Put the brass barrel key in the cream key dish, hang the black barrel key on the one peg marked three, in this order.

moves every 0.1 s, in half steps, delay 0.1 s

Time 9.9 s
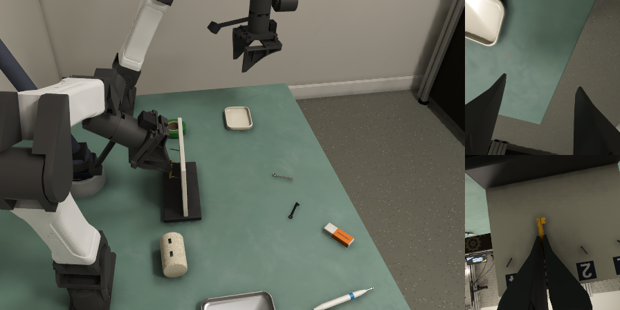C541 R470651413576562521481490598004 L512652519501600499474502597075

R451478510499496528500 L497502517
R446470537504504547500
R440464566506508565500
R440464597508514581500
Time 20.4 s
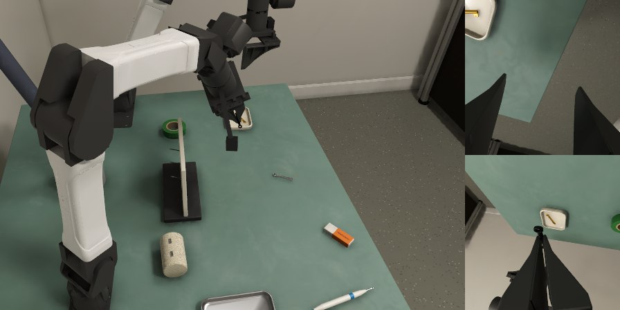C541 R505633437522576561409539484004 L511652522501600499471501596075

R356456443467438447500
R362470426462436443500
R383490412455436436500
R405512403450438433500
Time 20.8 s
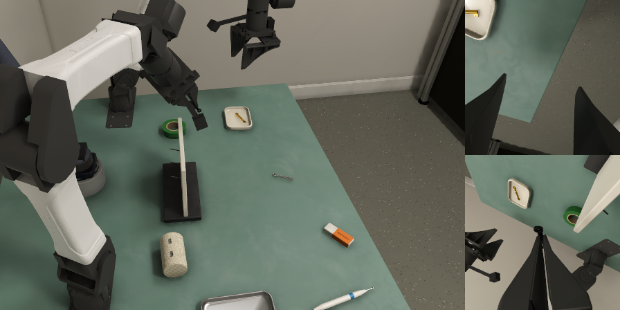C541 R480624434519576562430554454004 L511652522501600499471501596075

R436534399443442429500
R460550402438448426500
R482558411437452423500
R497558422439454420500
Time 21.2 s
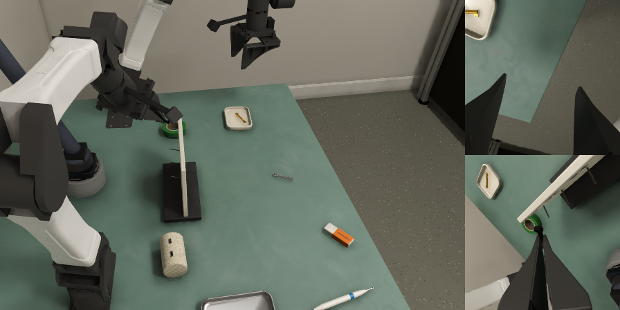C541 R466629423524583550464556425004 L511652522501600499471501596075

R506556433440454418500
R511550448445454418500
R515540465454458422500
R515532479462462429500
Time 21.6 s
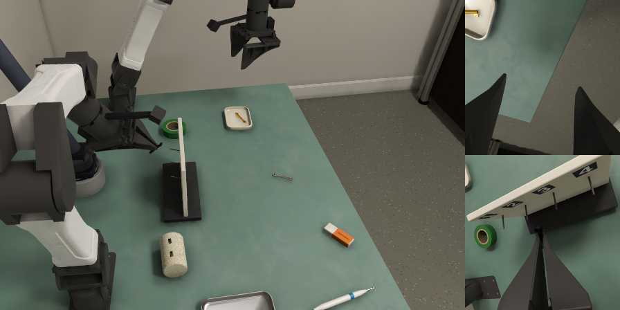C541 R463641414542584534499538408004 L511652522501600499471501596075

R518526494472468440500
R516520508481474451500
R520510510490482463500
R522502507
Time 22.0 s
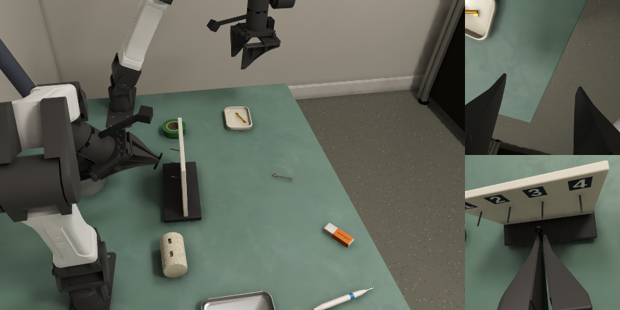C541 R465646411558577529520521404004 L511652522501600499471501596075

R518496504
hold
hold
R508494503503498492500
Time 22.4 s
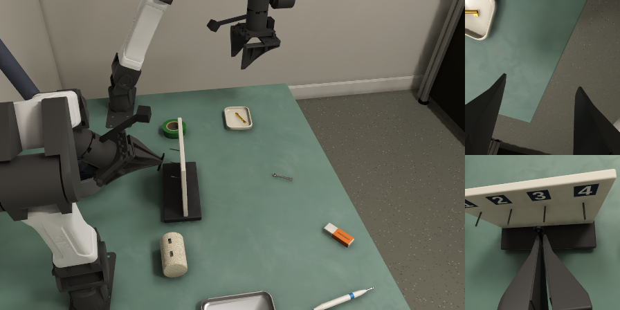C541 R466646411561573529525517405004 L511652522501600499471501596075

R509494501
R509498501
R511510502496502495500
R514522504490506496500
R515528502487508494500
R515528502487508494500
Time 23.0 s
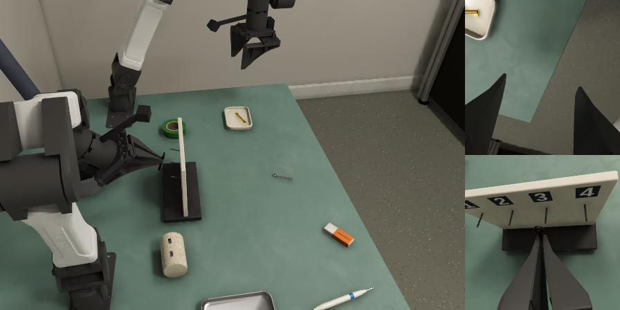C541 R467647412562573529525517405004 L511652522501600499471501596075

R510516504
R508506505499504497500
R506500506
hold
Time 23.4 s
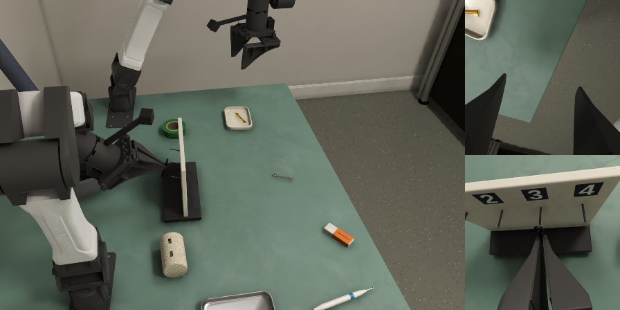C541 R468651411564574523523510403004 L511652522501600499471501596075

R506500506
R506504509503504499500
R510506511503506499500
R511510509
R511512509501508498500
R511508509
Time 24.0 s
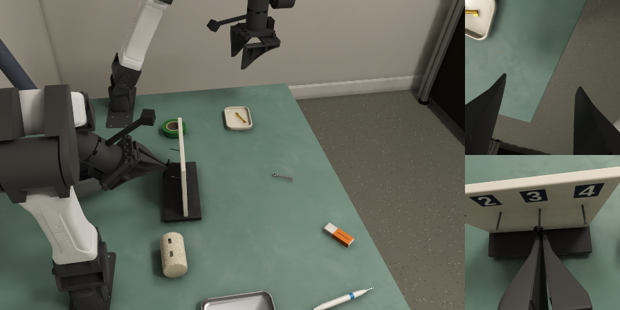C541 R469651411564574521522509403004 L511652522501600499471501596075

R512508507503508499500
R509504508
hold
hold
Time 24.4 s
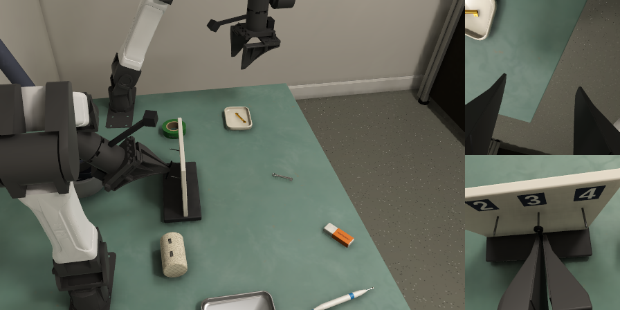C541 R470652411565574519520508402004 L511652522501600499471501596075

hold
R505504510506506501500
R510506514508508503500
R513508513
R514510511506510501500
hold
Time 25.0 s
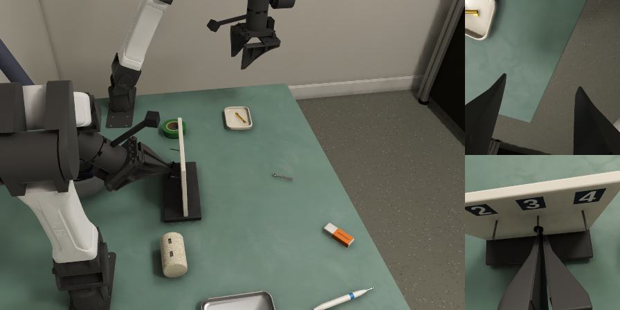C541 R471653412565573519518509402004 L511652522501600499471501596075

hold
hold
hold
R500506507503504502513
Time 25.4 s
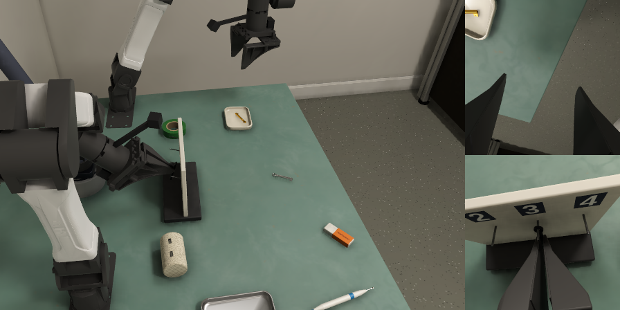C541 R472653412566573518516509402004 L511652522501600499471501596075

R499506506502502504500
R483496501501496513500
R463484496502490520506
R442470487504480531500
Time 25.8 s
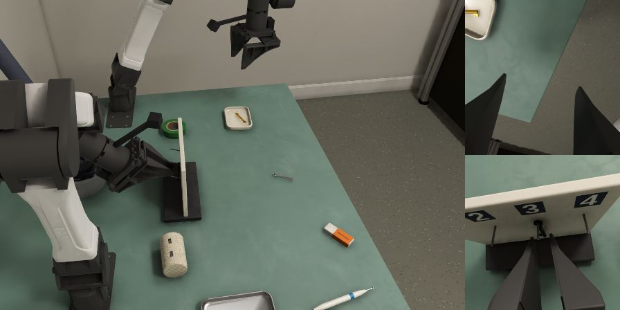C541 R472653412565573518517509402023 L511652522501600499471501596075

R428448479510472537515
R431418466518472532500
R444404453518476521500
R465422454513484510500
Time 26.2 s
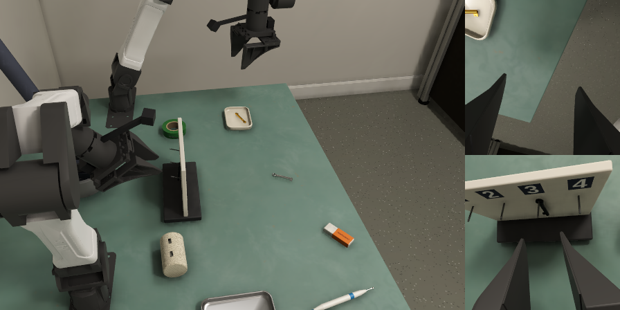C541 R463645410552579532526521406038 L511652522501600499471501596075

hold
hold
hold
hold
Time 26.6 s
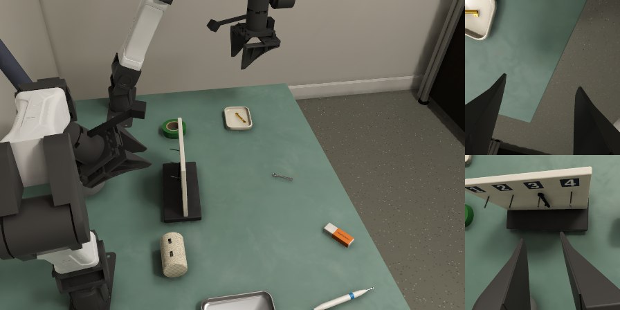C541 R460639406549579537531524408038 L511652522501600499471501596075

hold
hold
hold
hold
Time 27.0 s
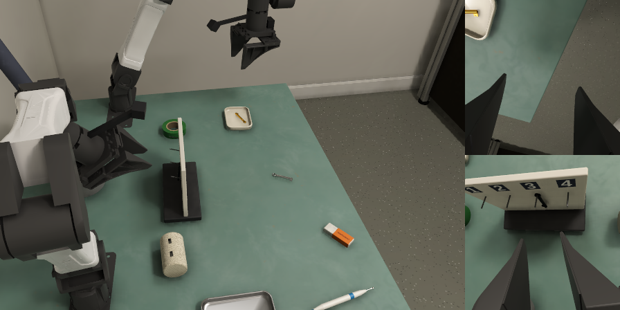C541 R460639405549579537531523408038 L511652522501600499471501596075

hold
hold
hold
hold
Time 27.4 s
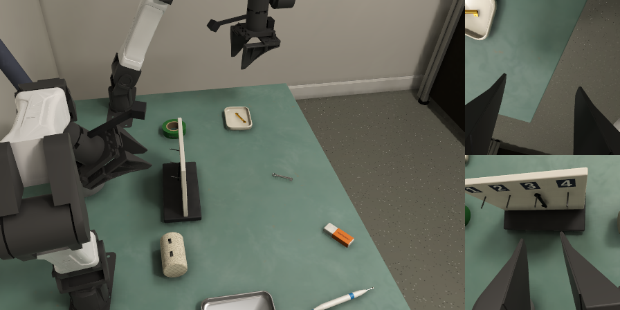C541 R460639405549579537531523408038 L511652522501600499471501596075

hold
hold
hold
hold
hold
hold
hold
hold
hold
hold
hold
hold
hold
hold
hold
hold
R497492498
hold
hold
hold
hold
hold
hold
hold
hold
hold
hold
hold
hold
hold
hold
hold
hold
hold
hold
hold
hold
hold
hold
hold
hold
R497492498
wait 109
done
